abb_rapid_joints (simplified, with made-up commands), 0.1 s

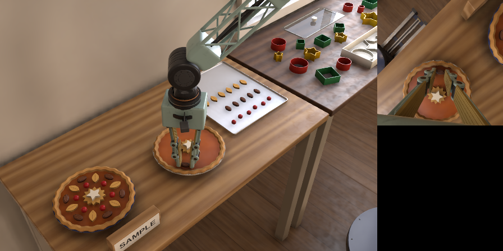R joints 41 54 83 0 43 -81, 712 -598 60, 0 0 -100, 64 -77 0, 29. Torso joints 155. Camera 1292 67 998, -49 -55 -67, -74 67 -1
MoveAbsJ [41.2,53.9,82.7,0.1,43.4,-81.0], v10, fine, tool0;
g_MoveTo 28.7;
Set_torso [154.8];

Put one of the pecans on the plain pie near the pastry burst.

g_MoveTo 43.7;
